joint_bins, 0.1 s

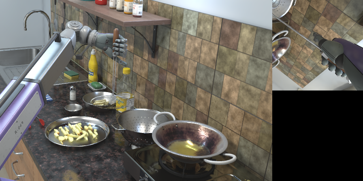R joints -89 111 231 -76 -92 -21, 274 646 435, 80 -57 -19, 54 82 -15, 0, tips 65 96 79, 21 35 70, 5 30 65, -11 28 62, -27 33 63. Torso joints 663. Camera 612 -576 799, -21 91 -37, 97 25 6

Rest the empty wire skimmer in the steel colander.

131 127 122 127 126 141 0 128 128 128 128 128 128 128 128 128 128 128 128 128 128 128 128
